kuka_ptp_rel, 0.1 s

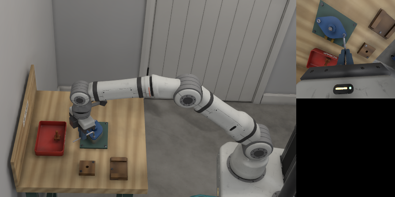R joints -6 46 57 1 79 -36, 732 75 80, -2 2 -100, -66 75 3, 4. Torso joints 374. Camera 493 1197 1427, 1 -71 -70, -99 -10 9

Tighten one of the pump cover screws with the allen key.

PTP_REL {A1 0.21, A2 0.09, A3 -0.21, A4 0.03, A5 0.06, A6 2.43}
GRIP(0.0)
